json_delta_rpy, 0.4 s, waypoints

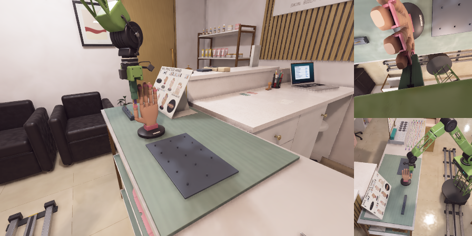R 858 3 185, 0 0 -100, -38 -93 0, 0. Base. Camera 399 -492 362, 79 49 -37, 52 -85 -3

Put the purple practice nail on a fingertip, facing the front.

{"arm": {"position": {"x": -0.2, "y": 0.2, "z": -10.5}}, "base": {"forward": -0.1, "left": -0.1, "turn_left": 0.0}}
